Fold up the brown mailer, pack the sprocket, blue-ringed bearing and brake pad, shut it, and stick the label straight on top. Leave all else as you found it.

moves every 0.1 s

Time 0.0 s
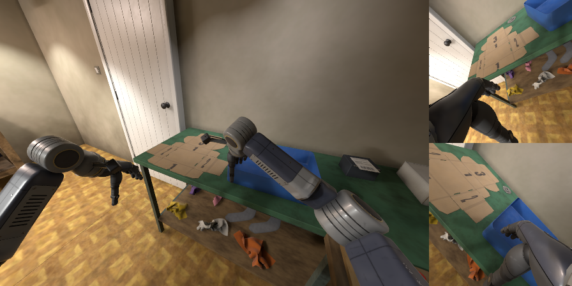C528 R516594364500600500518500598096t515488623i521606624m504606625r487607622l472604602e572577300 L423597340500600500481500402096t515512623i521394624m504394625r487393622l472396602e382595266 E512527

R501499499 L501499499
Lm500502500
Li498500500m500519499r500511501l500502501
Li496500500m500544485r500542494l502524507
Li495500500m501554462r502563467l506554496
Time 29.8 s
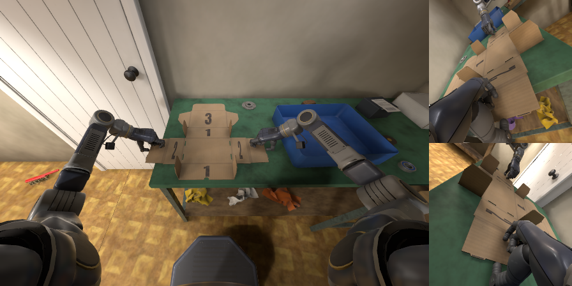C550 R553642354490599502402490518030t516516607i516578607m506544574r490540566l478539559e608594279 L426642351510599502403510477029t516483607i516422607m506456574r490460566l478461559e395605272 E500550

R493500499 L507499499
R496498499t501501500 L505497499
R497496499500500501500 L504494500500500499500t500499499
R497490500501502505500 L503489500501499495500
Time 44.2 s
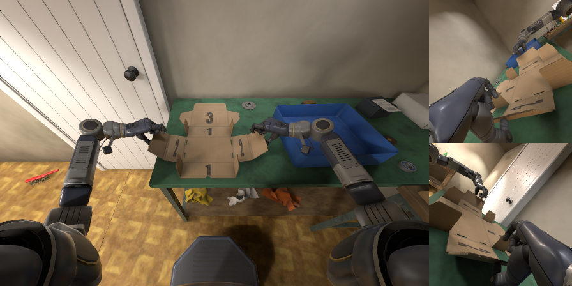C550 R544623356447582521423443529030t516516607i516578607m506544574r490540566l478539559e608605267 L438623354553582523424557468029t517483607i516422608m506456574r490460566l478461560e399614264 E500550

R479500499502500506500 L520500499502500494500
R480501498 L520501499501500499500
R479495498499501497500 L522494499499499503500
R474486499497503493500l501500500 L526485500497497507500l501500500e496495505
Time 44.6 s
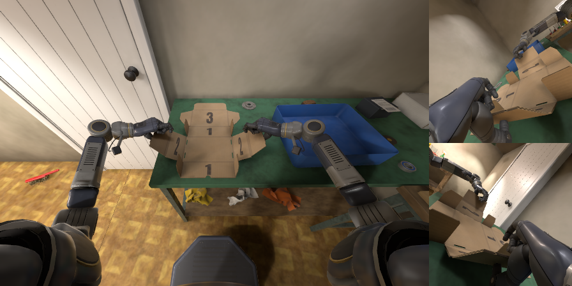C550 R536621356447582522423443530031t515515607i516578607m506544574r490540566l478540559e605608268 L446621355552582523425557467030t515484607i516422608m506456574r490460566l478460559e402617264 E500550

R466481500495504490500e510472520 L534481500495496510500e493490509
R459481501493506489500e510463527 L541482501494494511500e495488514
R453487502493510489500t503502499e505459532 L547487502493490510500e498489516
R451494503494514490500e499457535 L548493503493486509500l500502501e501490517
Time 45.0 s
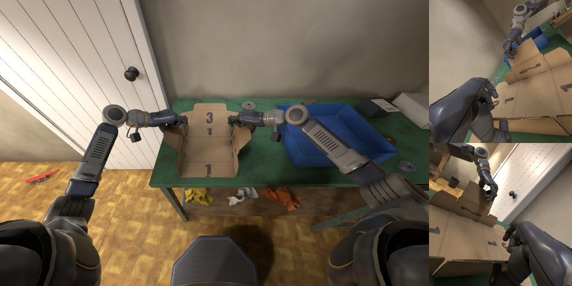C550 R519613357465592519418461542030t516516607i516578607m506544574r490540566l480540559e609592280 L463613356535592520420540455029t515484607i516422608m506456574r490460567l480460559e399611270 E500550

R454501503494516492500l499498501e492456536 L546500504494484508500e505491518
R460503502495516495500l499498501 L540503503495484506500r500500499l499502501e507493518
R476501500498512498500t502502499 L524501501498488503500l499503500e505496510
Rl498497500 Lt503498499l498503500
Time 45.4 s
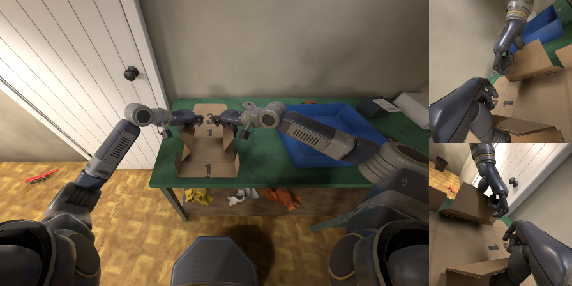C550 R506615357476595518423470556031t515515608i516578607m506544574r491540567l480540561e605577291 L476615357523595519425530441031t514485607i516422608m506456574r490460567l480460561e401607277 E500550

R503497499500501500500l499497500 L498497498500498500500l499503500
R508496499499497499500t503503498 L492496498499502500500l498503499
R515493499498493498500l498497499 L485493499498508501500t504497499
R522491498498488497500 L478492498497512503500l498503498
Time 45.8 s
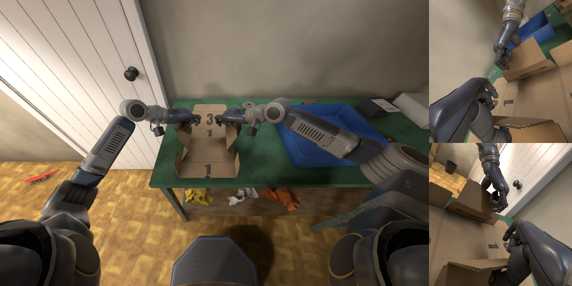C550 R511613357477596514417473548029t517517607i516578607m506544574r491540566l479538560e606577291 L471613356524596515419528449029t516484607i516422608m506456574r490460566l479462560e400605278 E500550

R528492496497485496500l498498499e504502495 L472492496497515505500t503498498
R533494495497483495500l498499499e503499497 L467495495497517505500l498501499
R537499496497483494500e503499497 L463500495497517506500
R540503496497484493500l500501500e502499498 L461503495498515507500
